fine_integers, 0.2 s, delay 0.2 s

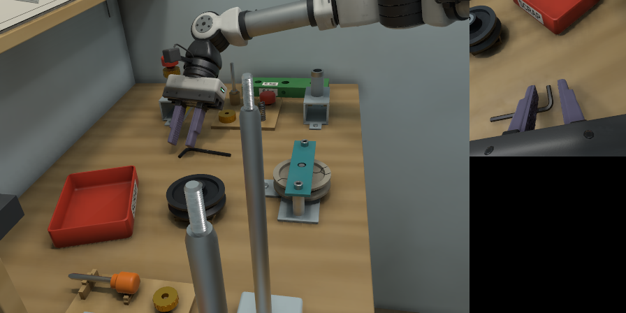R 878 112 30, -15 71 -69, 98 21 0, 28. Base. Camera 352 605 421, 54 -66 -52, -80 -59 -8
87836,11222,3036,-15344,-18908,-6537,2793,0,0,0

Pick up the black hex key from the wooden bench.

87766,11291,1424,-15342,-18908,-6544,2793,3,0,0
